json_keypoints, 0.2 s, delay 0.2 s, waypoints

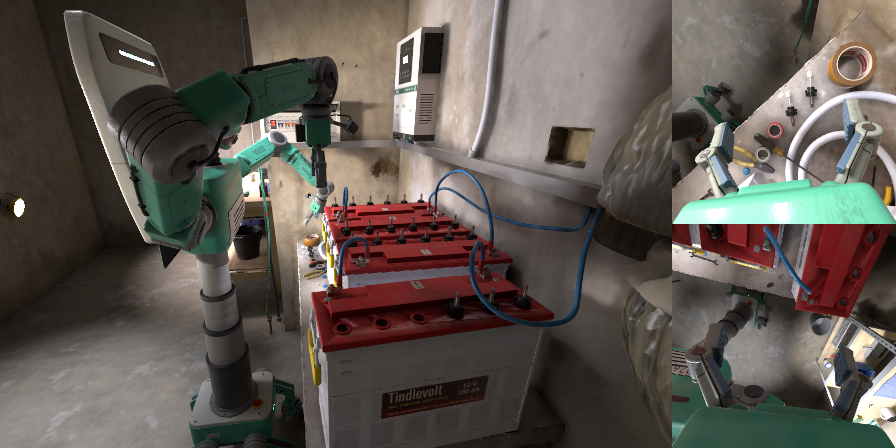R 358 -326 620, 0 0 -100, 0 -100 0, 116. L 375 554 215, -40 25 -88, 52 85 0, 116. Base. Camera 302 -1016 765, 13 93 -34, 99 -14 -1
{"right": {"points": [357.6, -325.7, 739.8, 358.0, -257.9, 619.7, 357.8, -393.9, 620.0]}, "left": {"points": [422.7, 524.4, 320.9, 410.4, 612.1, 215.3, 339.6, 496.1, 214.6]}, "base": [0.0, 0.0, 0.000]}

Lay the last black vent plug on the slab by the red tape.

{"done": true}
